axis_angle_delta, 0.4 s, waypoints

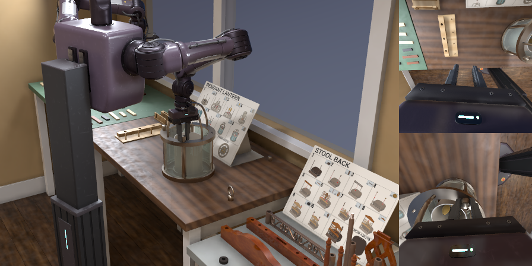R 353 -85 199, 0 0 -100, -95 32 0, 22. L 496 329 367, 0 0 -100, -37 -93 0, 32. Base. Camera -988 -1392 990, 68 62 -38, 67 -74 0

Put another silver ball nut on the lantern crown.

right position: 0.0 0.0 0.0; rotation: 0.00 0.00 -1.00 54.8; gripper: 1.2
left position: 0.0 0.0 -0.1
base: 0.0 0.0 0.0
